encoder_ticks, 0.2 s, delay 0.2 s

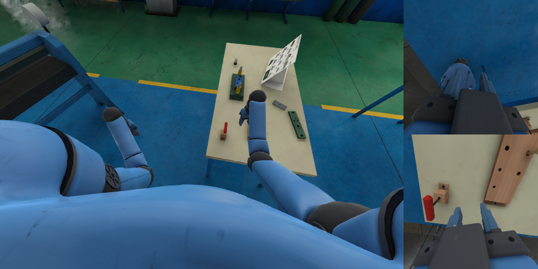R joints -4 29 76 0 -105 -16, 602 -182 155, 0 0 -100, 33 -94 0, 44. L joints 40 10 102 0 -112 19, 393 478 144, 0 0 -100, 85 -52 0, 44. Torso joints 828. Base. Camera 94 10 875, 46 8 -88, 16 -99 0
2007,2375,2917,2049,854,1868,44,2503,2164,3209,2049,771,2261,44,828,0,0,2048

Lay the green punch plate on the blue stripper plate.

2013,2379,2904,2052,860,1862,44,2494,2163,3212,2045,769,2269,44,828,13,-18,2038
